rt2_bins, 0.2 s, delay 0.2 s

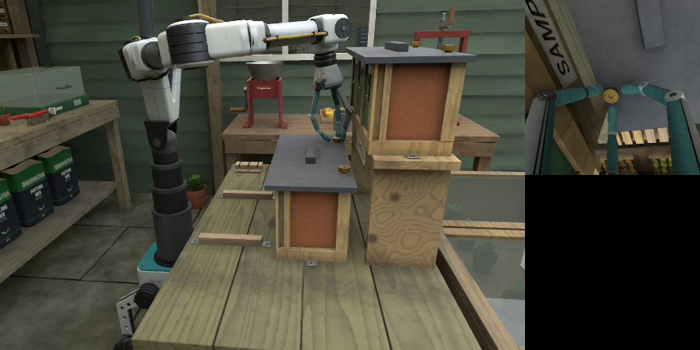R 632 -291 212, 18 3 -98, -66 75 -9, 33, tips 0 -23 200, 20 11 199, -20 11 199. Base. Camera 525 -1364 500, -10 93 -36, 100 9 -2

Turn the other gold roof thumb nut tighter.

0 128 128 127 128 128 128 207 128 130 128 128 128 128 129 128 128 128 128 128
